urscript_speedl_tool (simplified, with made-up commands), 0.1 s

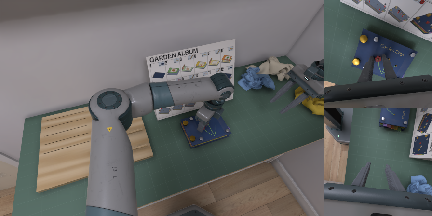R 499 583 426, -24 97 -8, -32 0 95, 50. L 189 668 371, 0 100 0, 66 0 75, 28. Base. Camera 1522, 1 82 57, 100 -1 0

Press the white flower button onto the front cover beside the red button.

right: speedl(in_tool([0.000, 0.000, 0.000, 0.00, 0.00, 0.00]), a=5)
right: rq_move(156)
left: speedl(in_tool([0.145, -0.110, -0.051, 0.00, 0.00, -0.54]), a=5)
left: rq_move(200)
set_base([0.000, 0.000, 0.00])
